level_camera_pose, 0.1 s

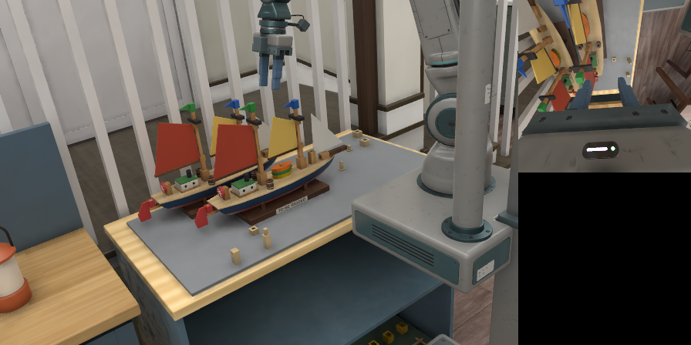R -17 326 1230, -19 98 -12, 54 0 -84, 45. Base. Camera 703, -6 42 91, 99 13 0
R496582557481598488554500416045 B500500500

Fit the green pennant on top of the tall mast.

R505581551481598488554500416069
